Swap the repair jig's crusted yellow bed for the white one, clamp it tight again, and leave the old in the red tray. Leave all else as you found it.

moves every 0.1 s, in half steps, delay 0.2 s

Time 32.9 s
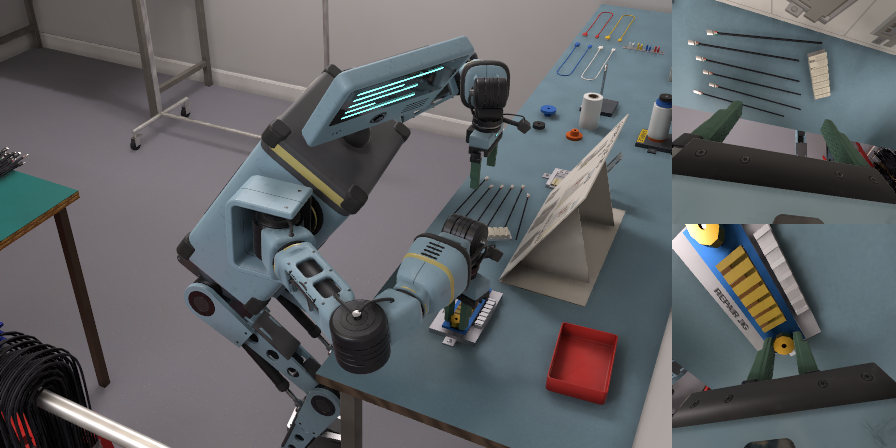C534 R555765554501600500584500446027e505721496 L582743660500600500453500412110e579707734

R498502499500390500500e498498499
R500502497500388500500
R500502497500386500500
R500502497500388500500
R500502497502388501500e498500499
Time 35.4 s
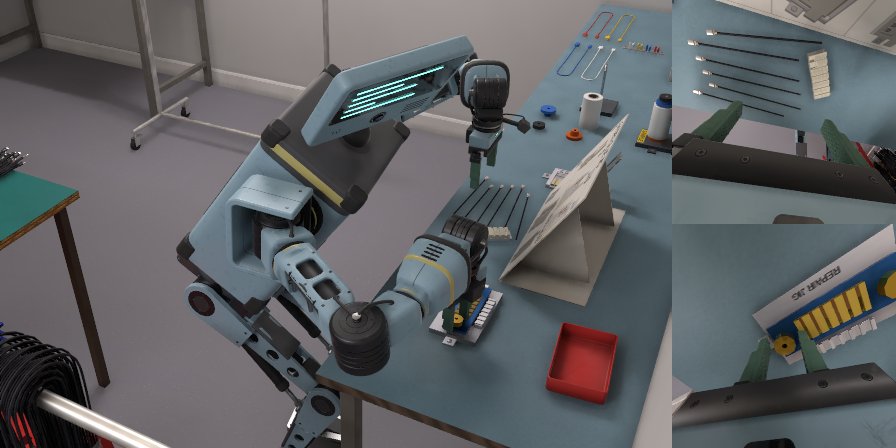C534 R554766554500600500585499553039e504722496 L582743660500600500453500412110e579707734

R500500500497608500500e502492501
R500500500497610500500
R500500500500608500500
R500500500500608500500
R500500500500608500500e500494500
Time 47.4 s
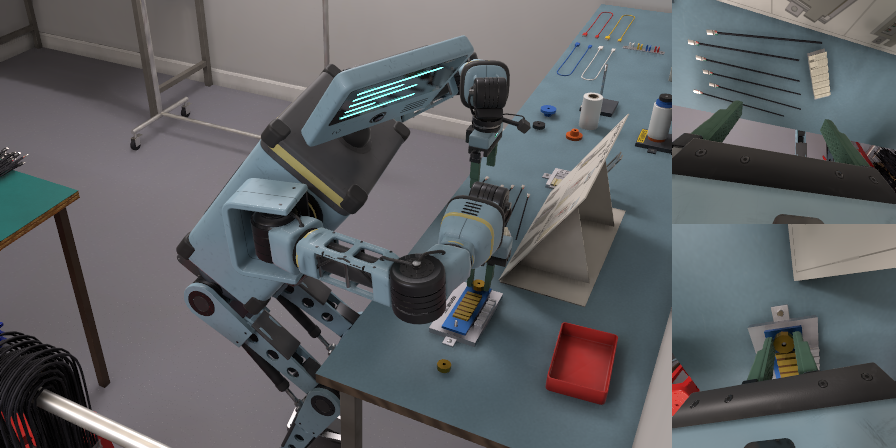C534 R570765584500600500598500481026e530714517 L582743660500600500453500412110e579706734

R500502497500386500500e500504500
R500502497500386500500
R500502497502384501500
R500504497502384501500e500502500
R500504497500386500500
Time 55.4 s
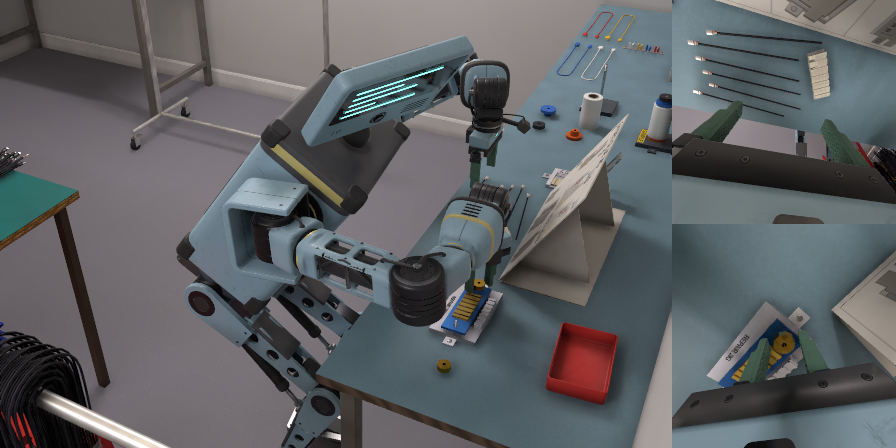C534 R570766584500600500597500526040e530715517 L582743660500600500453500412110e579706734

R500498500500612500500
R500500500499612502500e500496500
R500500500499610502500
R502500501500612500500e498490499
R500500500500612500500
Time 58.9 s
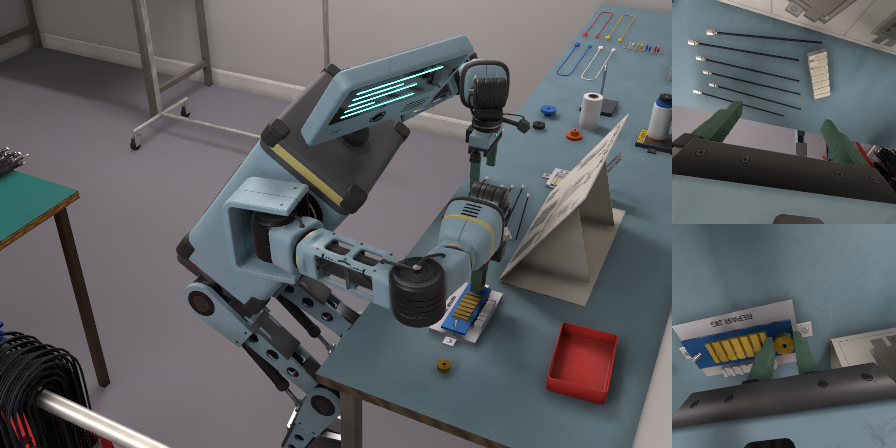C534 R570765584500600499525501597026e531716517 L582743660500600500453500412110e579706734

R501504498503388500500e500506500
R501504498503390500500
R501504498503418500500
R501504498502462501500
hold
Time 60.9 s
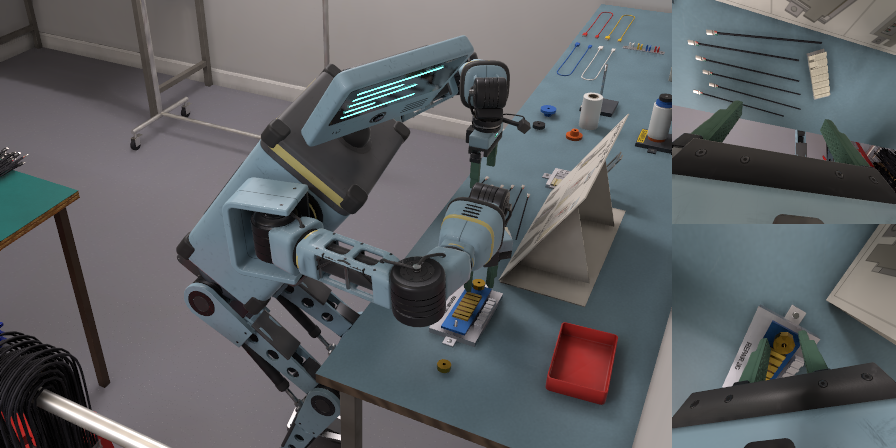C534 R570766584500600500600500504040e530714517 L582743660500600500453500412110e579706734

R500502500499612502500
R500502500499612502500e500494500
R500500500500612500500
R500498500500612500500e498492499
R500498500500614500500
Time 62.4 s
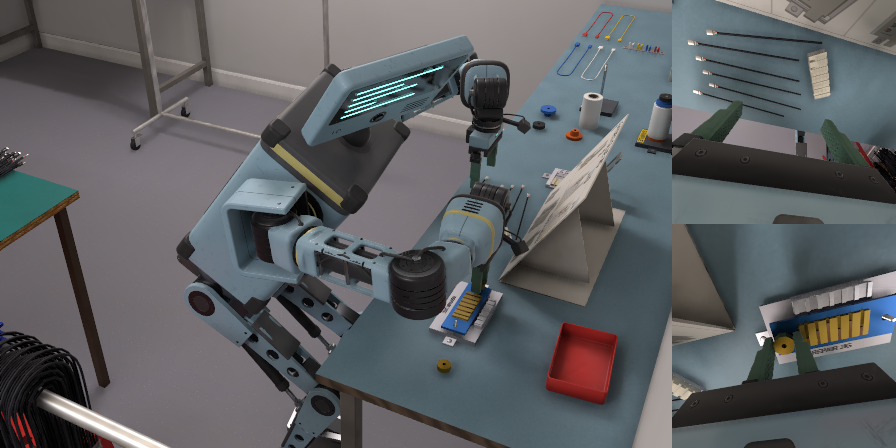C534 R570766584500600500473500404026e530712517 L582743660500600500453500412110e579706734

R498502499502388501500
R498502499500386500500
R498502499500388500500e498504496
R500502497502388501500
R500502497502388501500
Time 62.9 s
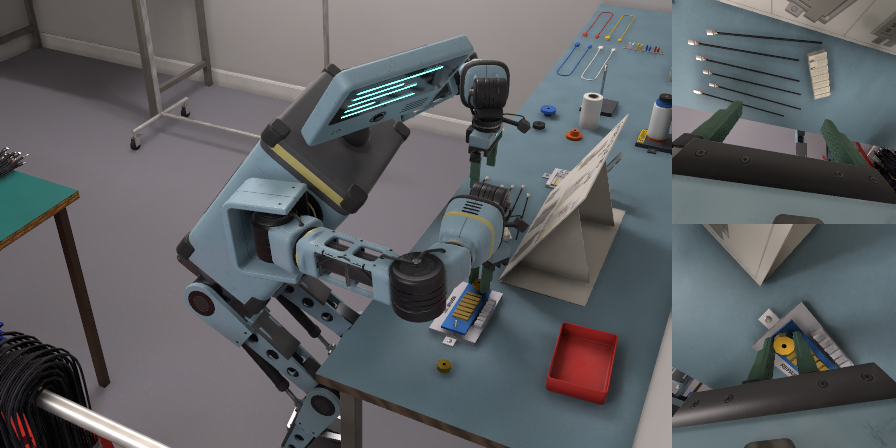C534 R570765584500600499571499429026e531713517 L582743660500600500453500412110e579706734

R500502497502388501500
R500502497500390500500e500502500
R500502497500388500500
R500502497500388500500
R500502497500388500500e500504500
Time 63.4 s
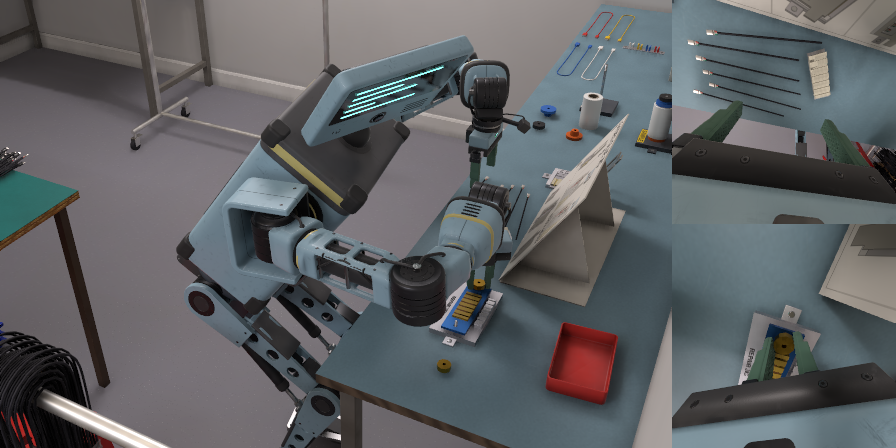C534 R570765584500600500596500528026e531715517 L582743660500600500453500412110e579706734

R500502497500388500500
R500502497502388501500
R501502498502388501500e500502500
R501502498500390500500
R501502498500388500500
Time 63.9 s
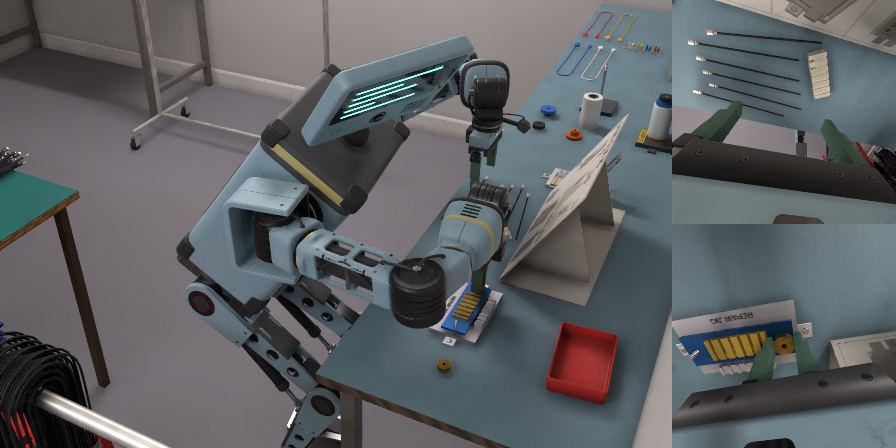C534 R570765584500600500521500598026e531716517 L582743660500600500453500412110e579706734

R501502498502388501500e500502500
R501502498503392500500
R501502498503426500500
hold
R500502500500496500500
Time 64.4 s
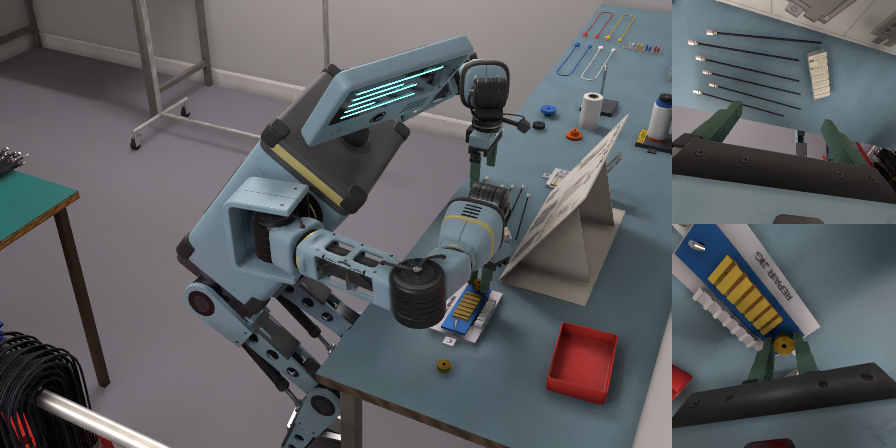C534 R570765584500600500428500569026e531717517 L582743660500600500453500412110e579706734

hold
R500502500500504500514
R500502500500540500500
R500502500500586500500e500496500
R501500498500608500500
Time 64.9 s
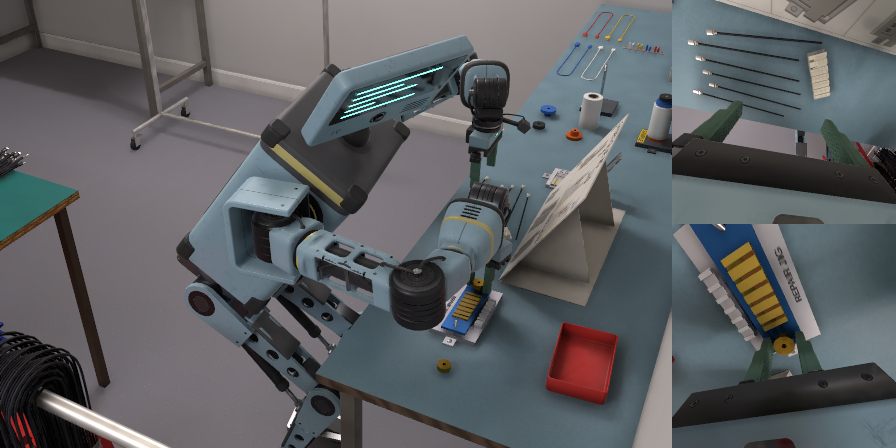C534 R570766584500600500433500574040e531717517 L582743660500600500453500412110e579706734

R500500500500614500500
R500500500500614500500e498492499
R500500500499614502500
R500500500499614502500
R499500502500614500500e500496500
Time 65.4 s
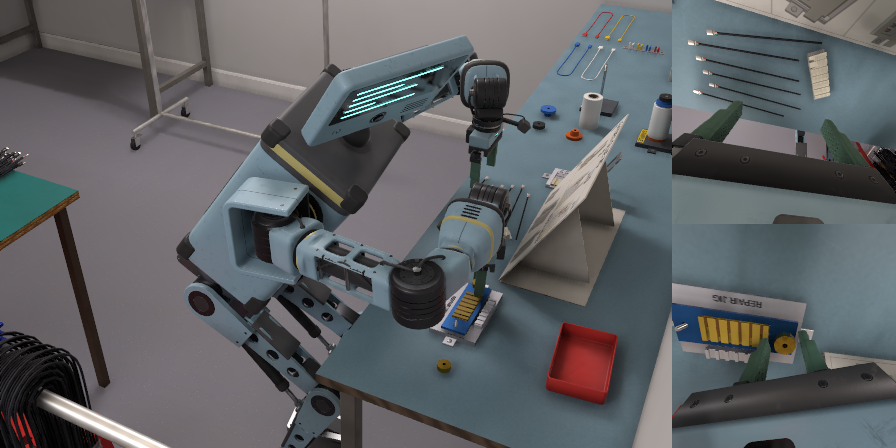C534 R570766583500600500532500595040e530716517 L582742660500600500453500412110e579706734

R500500500498614499500
R500500500497614500500
R500500500500614500500e498492499
R500500500500614500500
R500500500500614500500
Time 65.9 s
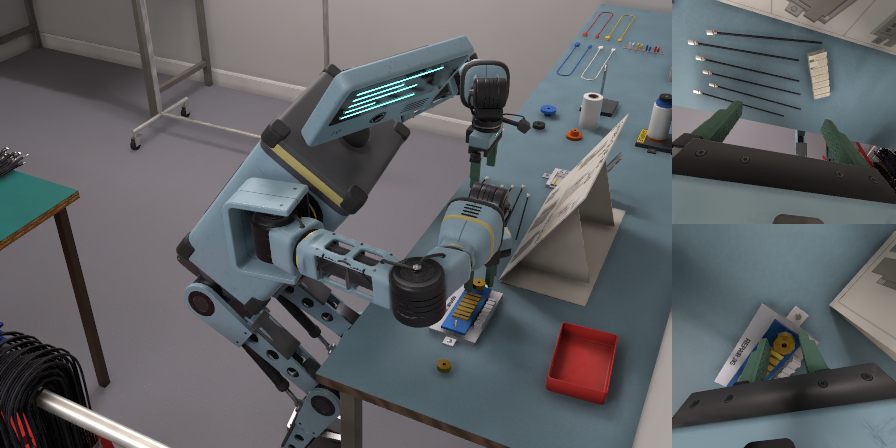C534 R570766584500600500599500515040e530715517 L582742660500600500453500412110e579706734

R502500501500612500500e500496500
R500500500500614500500
R500500500499614502500e498490499
R500500500499614502500
R500498500500614500500
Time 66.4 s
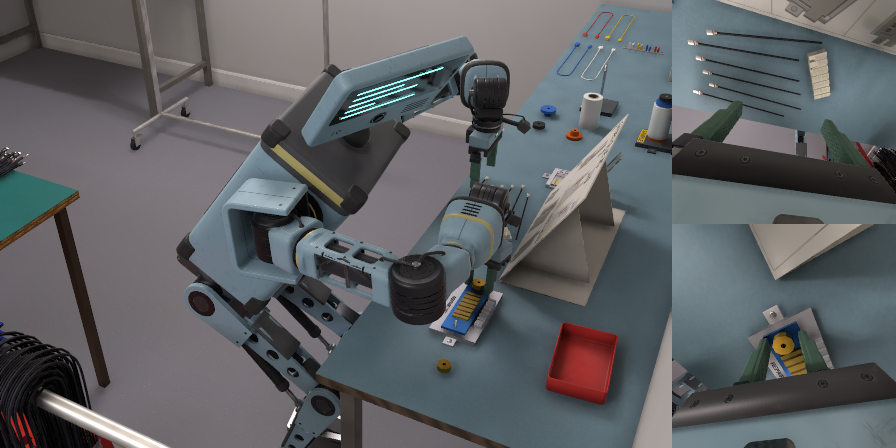C534 R570766584500600500559500419040e530713517 L582742660500600500453500412110e579706734

R500500500500614500500e498492499
R500500500500614500500
R500500500500612500500
R500500500500606500460e498494499
R500500500500534500500
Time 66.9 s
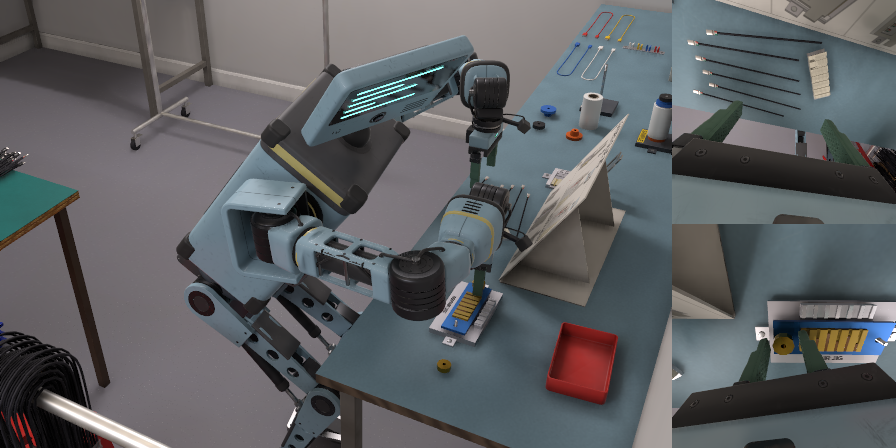C534 R570766584500600500455500410040e530711517 L582743660500600500453500412110e579706734

R500500500500444500500
R498500499500398500500e502506501
R498500499500386500500
R498500499500386500500e500502500
R498500499500386500500
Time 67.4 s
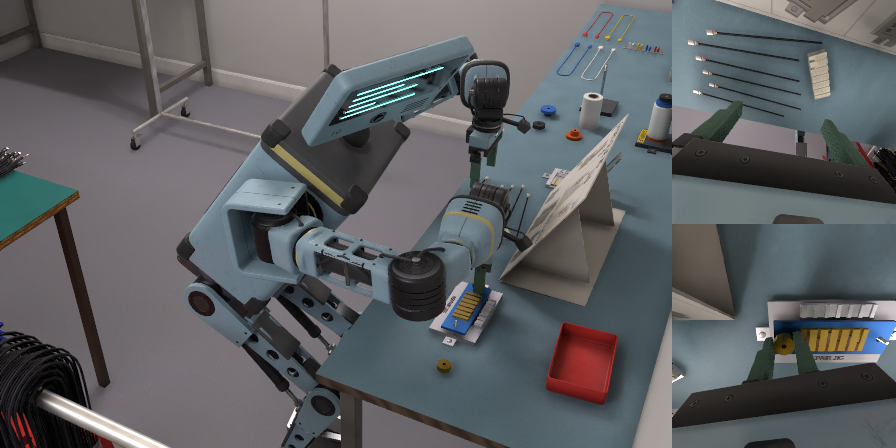C534 R571766584500600500496500400026e530712517 L582743660500600500453500412110e579707734

R498500499500386500500
R498500499500384500500e502508501
R500500497500384500500
R500500497500386500500e500502500
R500502497500386500500
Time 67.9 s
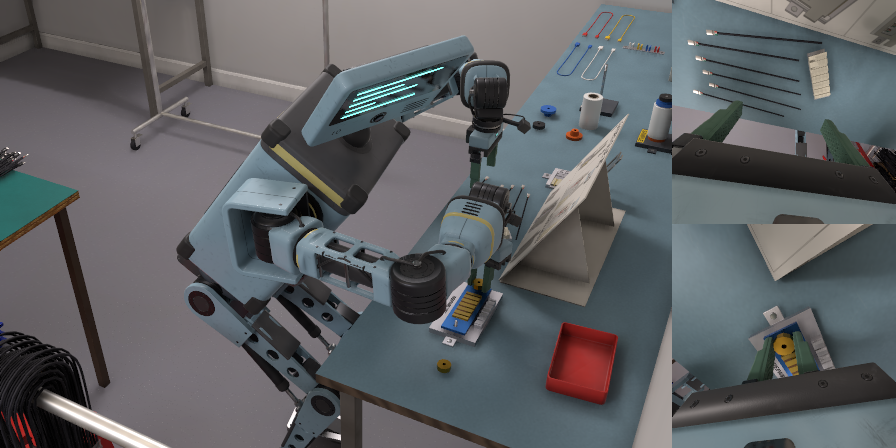C534 R570766584500600500587500450026e531714517 L582743660500600500453500412110e579707734

R500502497502388501500
R500502497502386501500e500504500
R500502497500386500500
R500502497500386500500
R500502497500386500500e500502500
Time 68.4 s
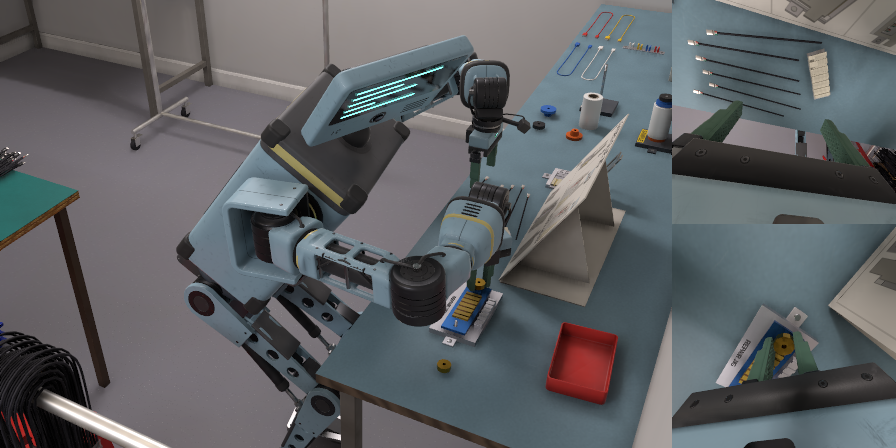C534 R570765584500600500584500554026e531715517 L582743660500600500453500412110e579706734

R500502497500386500500
R501502498502386501500
R501502498502386501500e500502500
R501502498502386501500
R501502498503386500500
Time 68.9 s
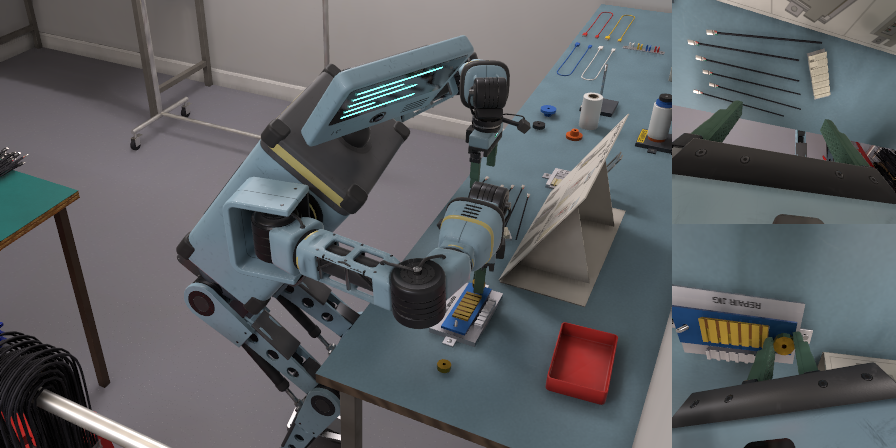C534 R570765584500600499490501600026e531716517 L582743660500600500453500412110e579706734

R501502498503390500500
R501498498500426500500e500498500
R500494500500472500500
hold
hold
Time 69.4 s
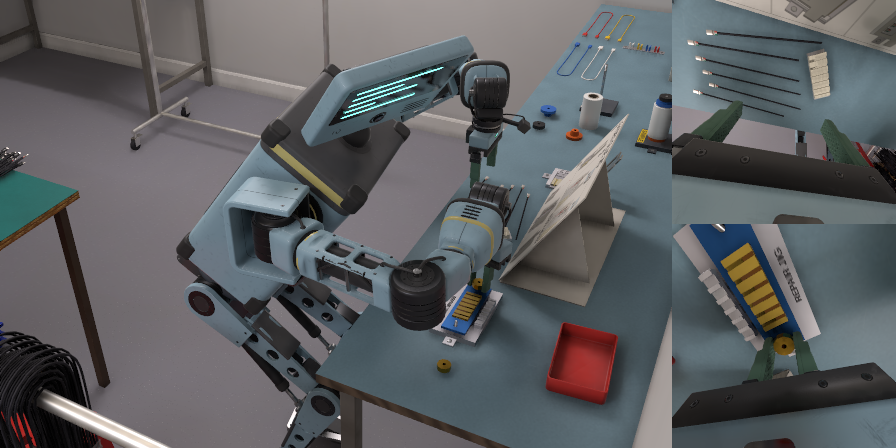C534 R570765584500600500424500564026e531717517 L582743660500600500453500412110e579706734

hold
R500486500
R498472496500504500500
R482470477500524500500
R461476455500550500500
R442486433500574500500e438486439
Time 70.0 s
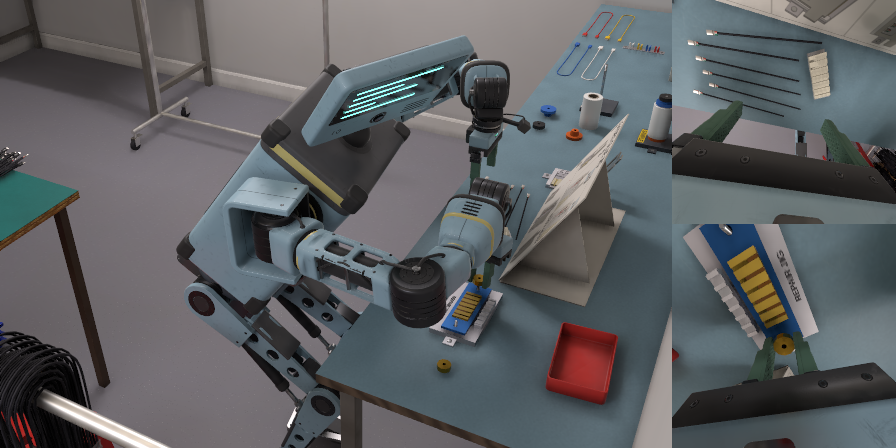C534 R570761583500600500426500567026e529714515 L582743660500600500453500412110e579706734

R431496420499588502500
R427500417499592502500
R426500414499594502500
R426500414499594502500e390498440
R426502414499594502500e385496451
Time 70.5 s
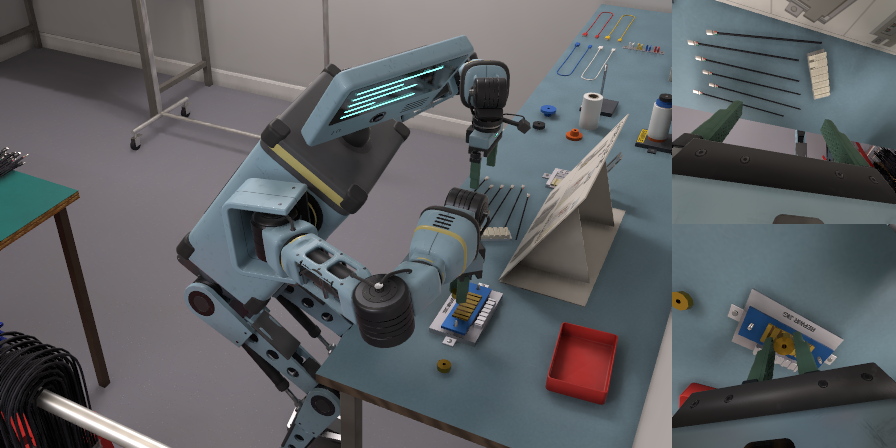C534 R553758562501600500493500600026e506713497 L582743660500600500453500412110e579706734

R433512421499586502500 Le502506501
R444528434500572500500
R465544459499544502500 L500500500500500500500
R489552485
R498546499
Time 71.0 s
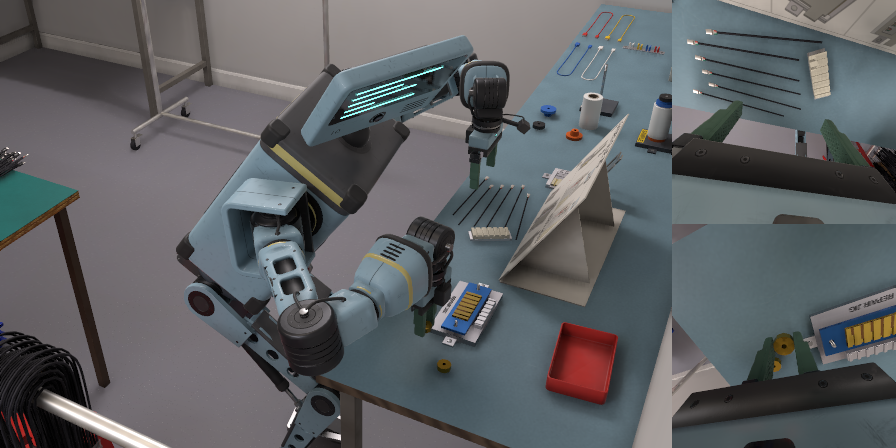C534 R535763542501600500565500576026e479717487 L582743660500600500453500412110e579707734

R500532500500500500500 L502502501
R500516500
Re498494499
hold
hold
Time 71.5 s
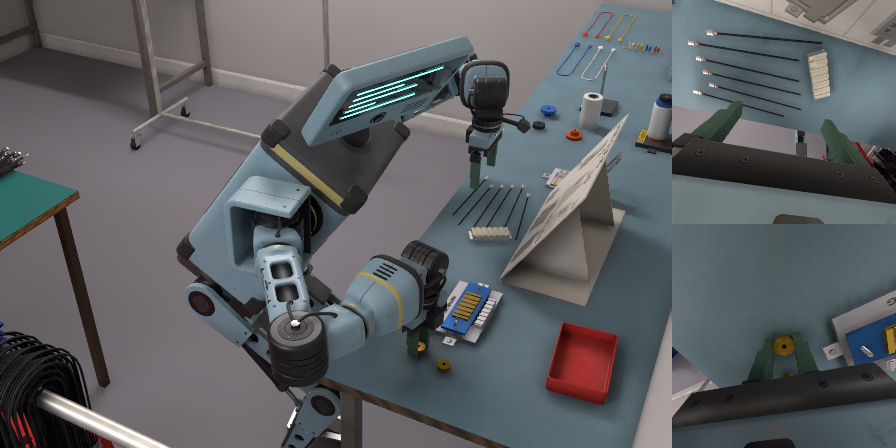C534 R535772541500600500567500574026e479719487 L582743660500600500453500412110e579707734

R500500500500500500516
hold
hold
hold
R500496500
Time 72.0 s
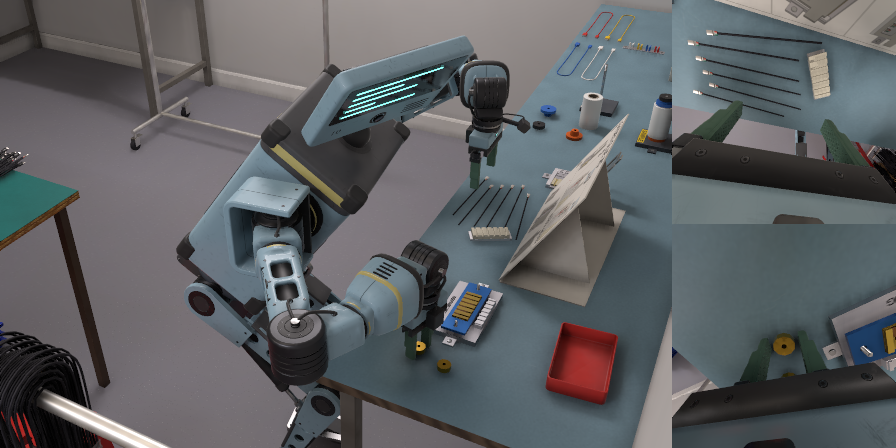C534 R535772541500600500567500574042e479719487 L582743660500600500453500412110e579707734

R500476500
R504454505500502500500
R518442520500516500500
R532444537500534500524
R552464558500554500500e586474524
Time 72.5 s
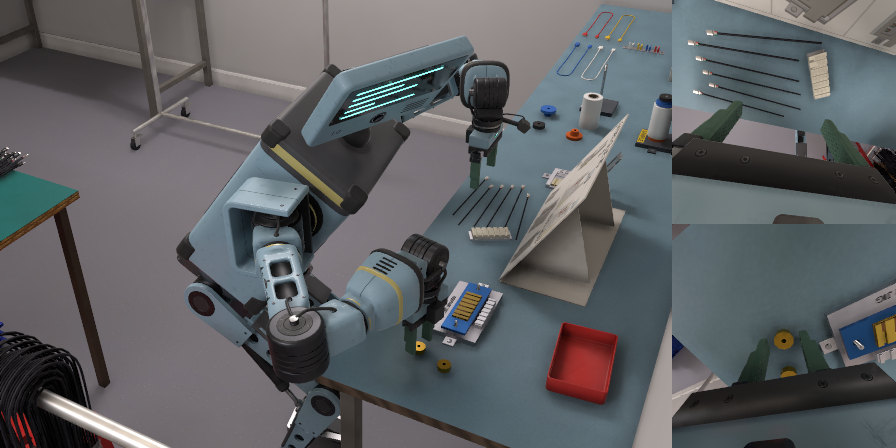C534 R535765542500600499569500572042e482716488 L582742660500600500453500412110e579707734

R566488576500570500500e606478537
R572498582500576500500e609484547
R572502582500578500500e601486554
R570502581500578500500e596486562
R570500581500576500500e586484565
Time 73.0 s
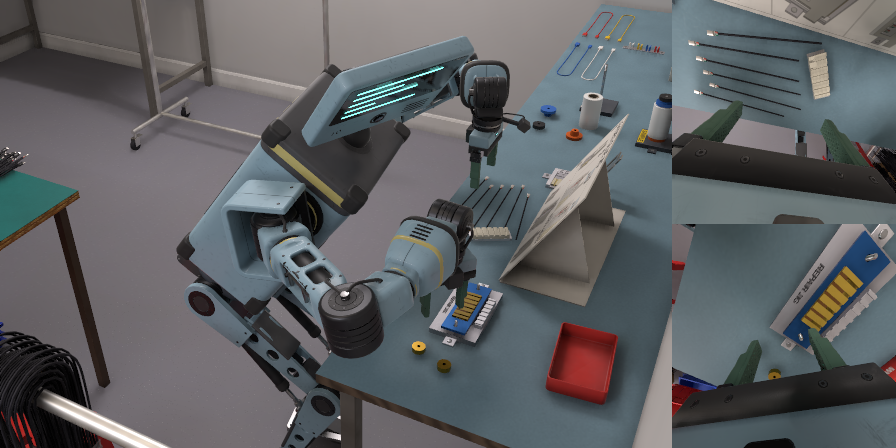C534 R551759560500600500598500521066e510710499 L582743660500600500453500412110e579707734

R563502574500568500500
R555502561498558499500
R536510540500540497500
R519518521501522498500
R507514507
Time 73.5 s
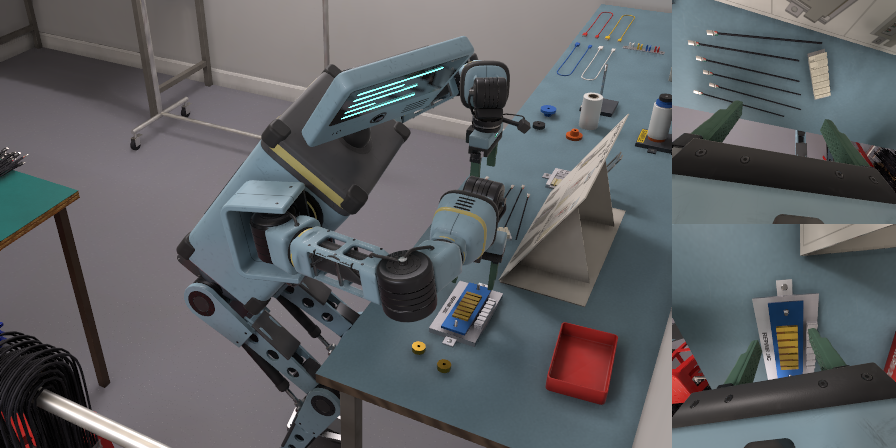C534 R568759580500600499591500459066e528708515 L582743660500600500453500412110e579707734

hold
hold
hold
hold
hold
hold
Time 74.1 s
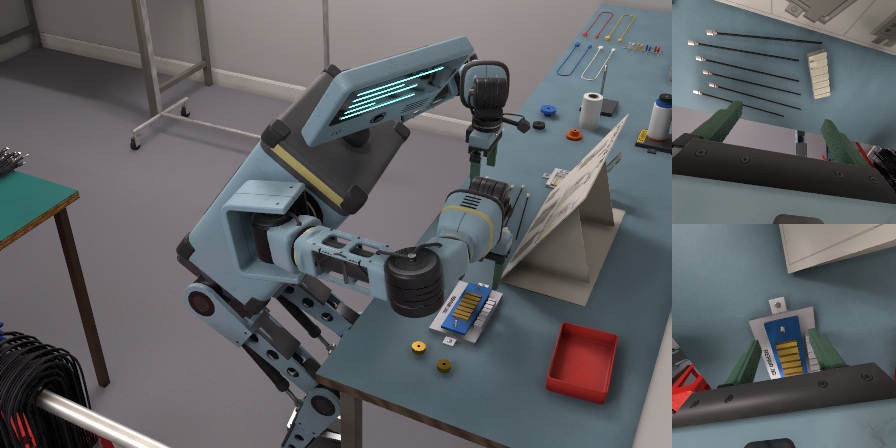C534 R569761582500600500589500454066e529709516 L582743660500600500453500412110e579707734

R500518500500502500500
R498534499500504500500
R498536499
R500528500
R500516500
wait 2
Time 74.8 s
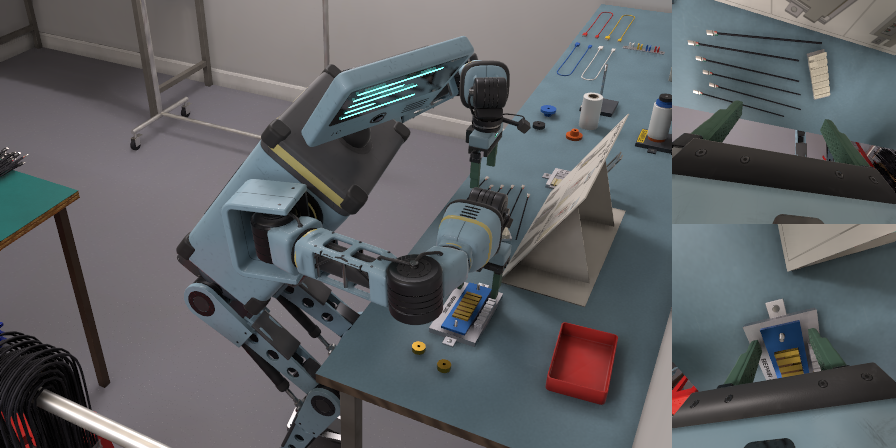C534 R569769582500600500588500452066e529713515 L582743660500600500453500412110e579707734

R500500500500500500460
R500500500500500500460
R500500500500500500460
R500500500500500500460
R500500500500500500490
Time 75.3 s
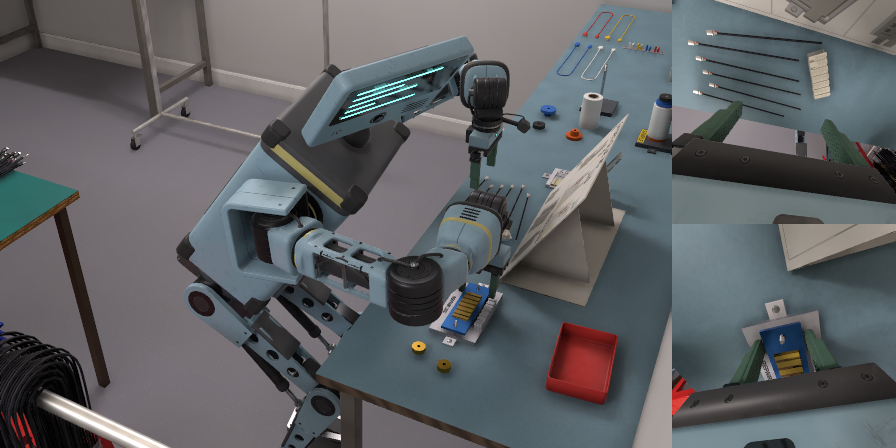C534 R569769582500600500588500452052e529713515 L582743660500600500453500412110e579707734

R500500500500500500490
R500500500500500500490
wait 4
R500488500
R500478500e499482502
R500472500
R498472503
R489470519
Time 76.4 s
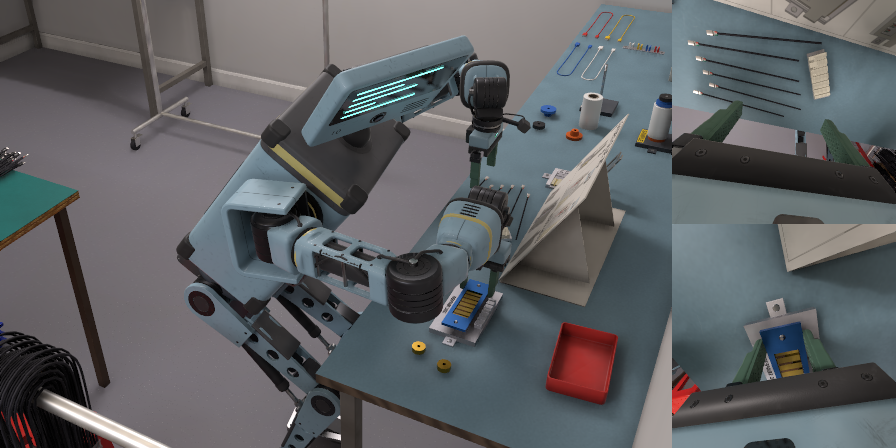C534 R569765582500600500588500452051e529710515 L582742660500600500453500412110e579707734

R478468538
R462480564499498502500
R451496580e531486543
R452518579
R462534561
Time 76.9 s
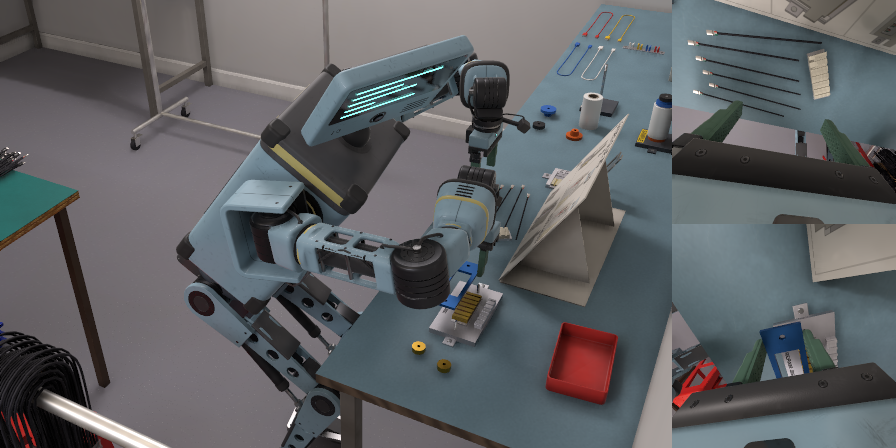C534 R561759595500600499588500453051e533706523 L582743660500600500453500412110e579707734

R479546534
R493550510
R499540502
R500528500
R498514499
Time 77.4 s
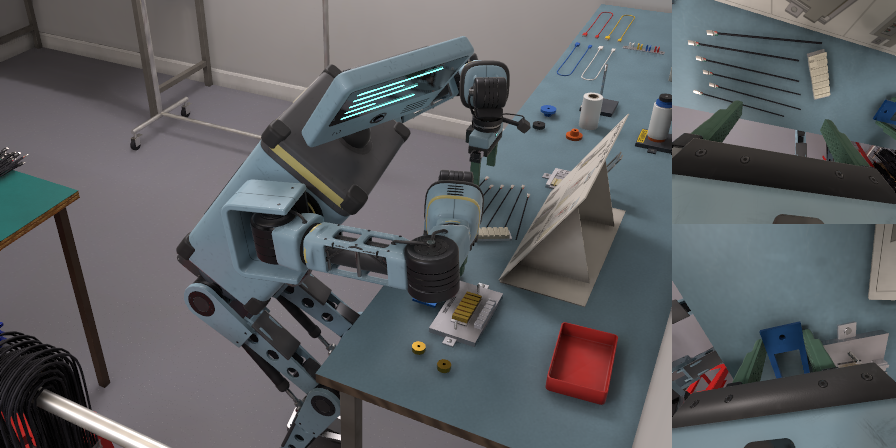C534 R556771603499600500588500453051e538712528 L582743660500600500453500412110e579707734

hold
hold
R500502500500500500515
hold
hold
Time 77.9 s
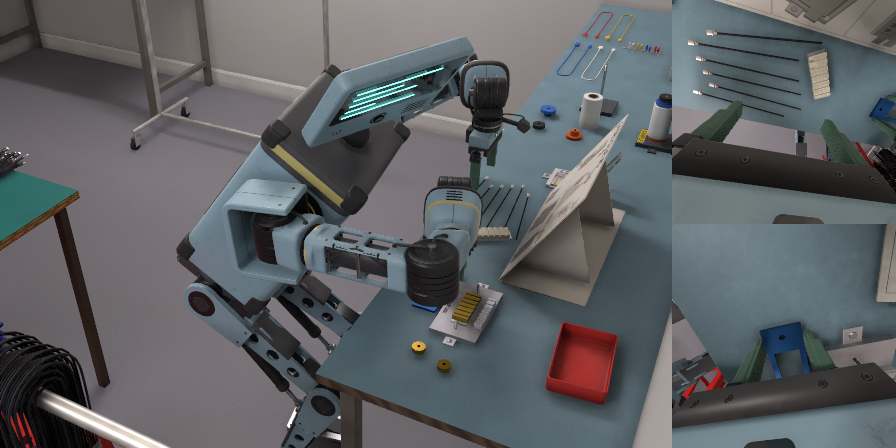C534 R556772603500600500588500453054e538713528 L582743660500600500453500412110e579707734

R501502498
R501490498
R501470498
R502450494500506500500e494468498
R503434485499520502500e486454488
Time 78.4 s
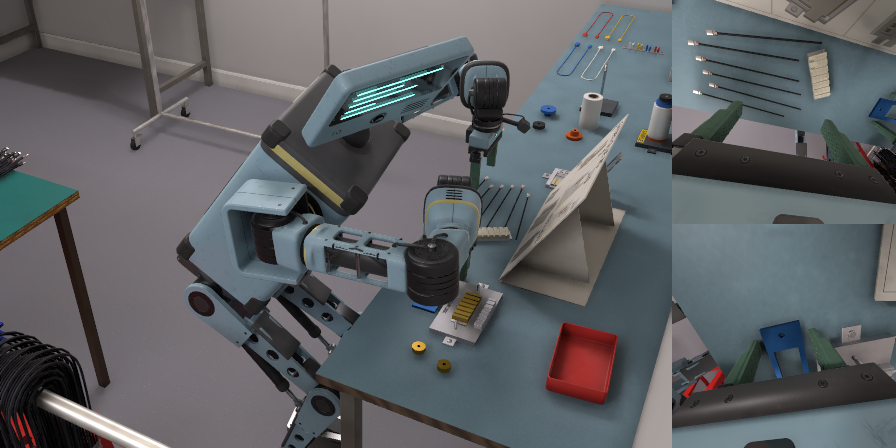C534 R556769603500600500588500453066e538711528 L582743660500600500453500412110e579707734

R506442467500544500532
R509472445500572500500
R514494432500588500500
R513500429499592502500e463492452
R512500430499590502500e461492458
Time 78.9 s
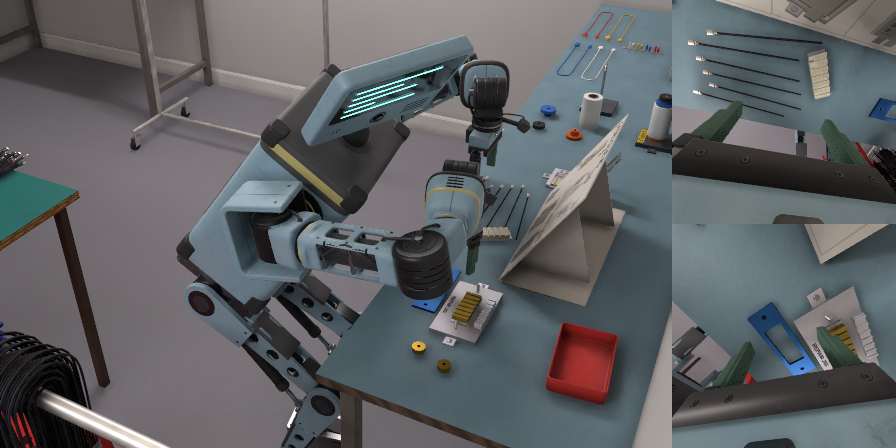C534 R558759592500600500554500416098e531704519 L582743660500600500453500412110e579707734

R513500429500592500500e458492458
R514500432500590500500
R512500438500582500500
R508506450500566500500
R505514469497540500500
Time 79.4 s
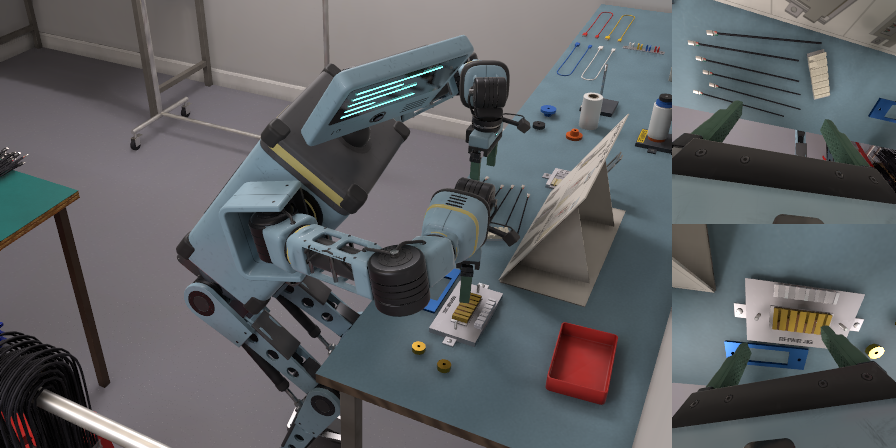C534 R562759573500600500472500404098e520703508 L582743660500600500453500412110e579707734

R502514487497518500500
R501508496500506500500
hold
R500500500
hold
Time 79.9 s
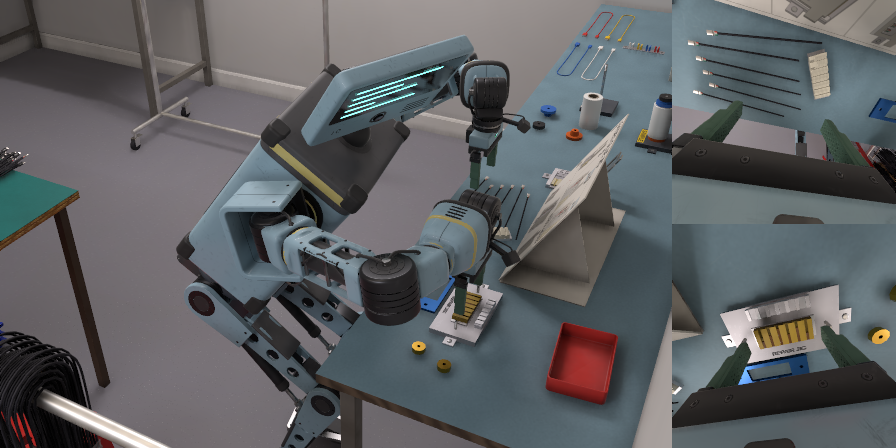C534 R563761569500600500453500412098e517704506 L582743660500600500453500412110e579707734

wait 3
R499516502
R499532502
R500534500e503512500
R500528500e503506502
R500514500
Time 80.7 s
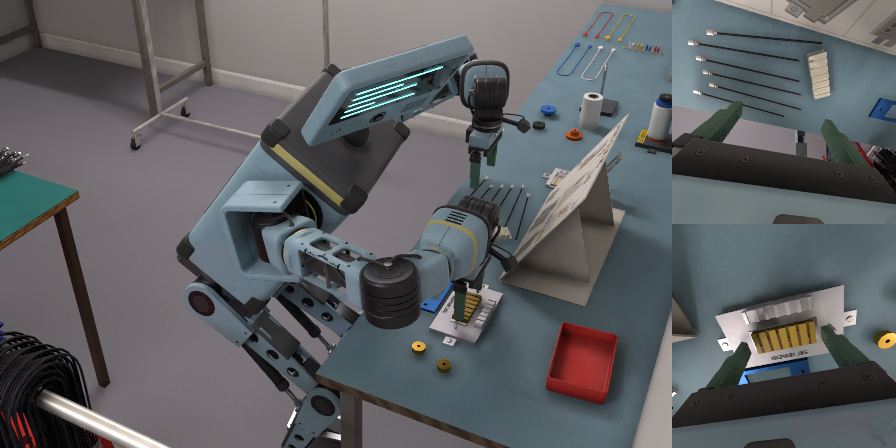C534 R562766569500600500454500411098e518707506 L582743660500600500453500412110e579707734

hold
hold
R500500500500500500460
R500500500500500500460
R500500500500500500460
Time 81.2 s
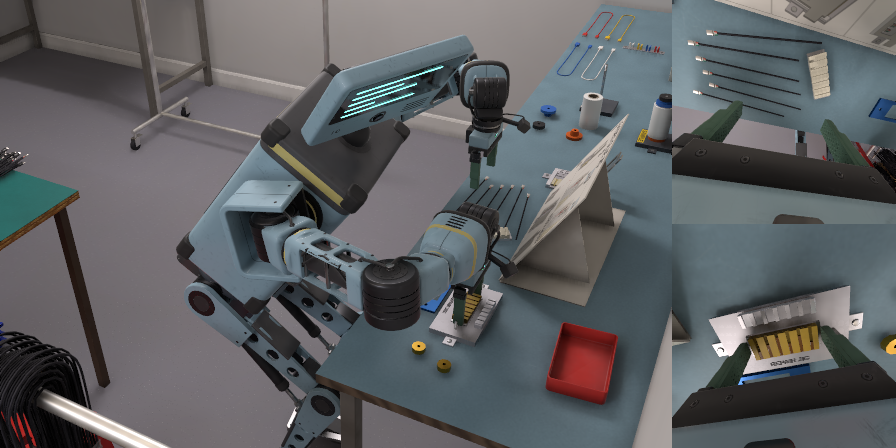C534 R562768569500600500454500411093e518707506 L582743660500600500453500412110e579707734

R499500502500500500490
R499500502500500500490
R500500500500500500490
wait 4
R500488500 L502506490500468500495
R500474500 L504514476500436500500
R506452495 L506518470497418500500e513494475
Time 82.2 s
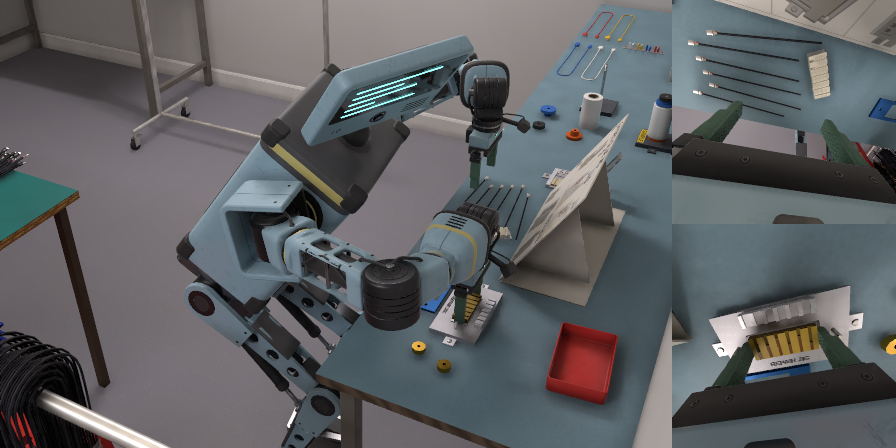C534 R562767569500600500454500411087e518707506 L583743659500600500462500408105e580707733

R518440485500498500500 L506520467497406500500e512492479
R544456465 L506518467497402500500e513490475
R567484442500496500500 L507518466497402500500
R579498433500496500500 L507520466499402502500
R583500431498496499500e515506510 L507522466499402502500
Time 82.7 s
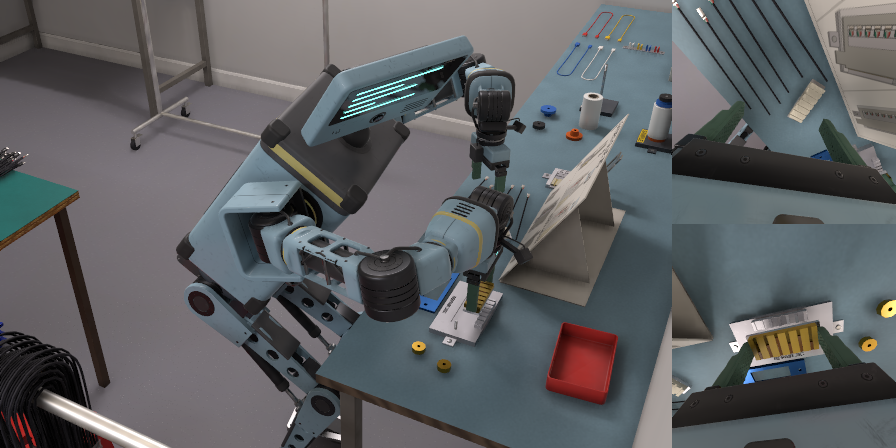C534 R572757562500600500455500411087e517703506 L584748650500600500546500411105e584705726

R583500431498496499500e520502517 L507520469497402500500
R579500433498496499500e525506520 L506522470497404500500e511494471
R579502433498496499500e530508526 L506530470498414499500e512498476
R579500433500496497500e533508533 L506538475498428499500e509508480
R574502437500496497500e538508539 L503540485499456502500e504512488
